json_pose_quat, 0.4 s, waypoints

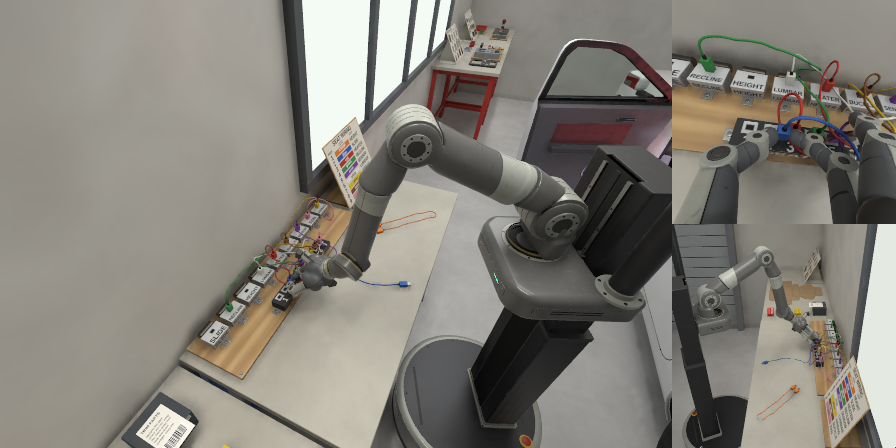R 706 -81 86, 68 -31 -66, -33 -94 10, 13, tips 0 -20 176, 30 93 177, 0 16 178, -30 93 177. Base. Camera 528 639 951, 4 -76 -65, -100 -4 -1
{"arm": {"position": [0.706, -0.081, 0.086], "rotation": [0.114, 0.901, -0.135, 0.397], "gripper": 0.013, "thumb": [0.000, -0.020, 0.176], "index": [0.030, 0.093, 0.177], "middle": [0.000, 0.016, 0.178], "ring": [-0.030, 0.093, 0.177]}, "base": [0.000, 0.000, 0.000]}

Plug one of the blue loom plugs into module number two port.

{"arm": {"position": [0.708, -0.079, 0.084], "rotation": [0.117, 0.899, -0.140, 0.397], "gripper": 0.000, "thumb": [0.000, -0.005, 0.170], "index": [0.030, 0.095, 0.176], "middle": [0.000, -0.004, 0.169], "ring": [-0.030, 0.094, 0.177]}}
